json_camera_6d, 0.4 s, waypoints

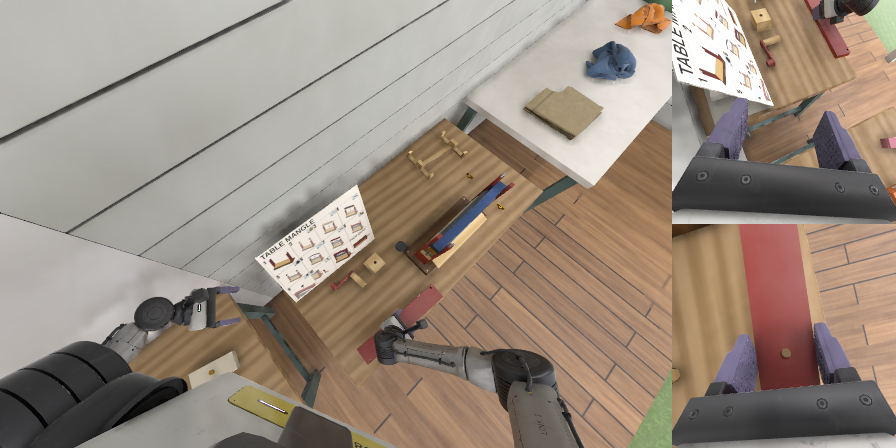R 240 350 860, 51 -8 86, 61 74 -29, 59. L -279 222 656, 81 7 59, 17 92 -35, 70. Base. Camera 1002, 0 -36 -93
{"right": {"position": [0.240, 0.350, 0.860], "rotation": [0.611, -0.668, -0.425, 0.606, 0.740, -0.292], "gripper": 0.059}, "left": {"position": [-0.279, 0.222, 0.656], "rotation": [0.564, -0.388, -0.729, 0.173, 0.919, -0.355], "gripper": 0.070}, "base": [0.000, 0.000, 0.000]}

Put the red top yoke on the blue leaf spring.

{"right": {"position": [0.334, 0.241, 0.826], "rotation": [0.601, -0.674, -0.430, 0.618, 0.733, -0.285], "gripper": 0.049}, "left": {"position": [-0.278, 0.221, 0.657], "rotation": [0.564, -0.388, -0.729, 0.173, 0.919, -0.354], "gripper": 0.070}, "base": [0.000, 0.000, 0.000]}
